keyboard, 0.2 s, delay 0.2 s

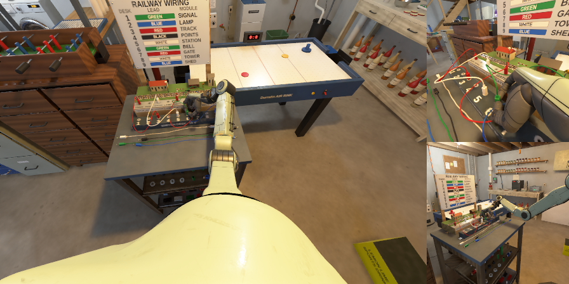R -140 621 631, -50 81 -32, -57 -3 82, 0, tips 22 43 128, 24 69 131, 8 54 76, -13 52 67. Base. Camera 669, 0 81 58, 100 0 0

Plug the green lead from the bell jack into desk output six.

-
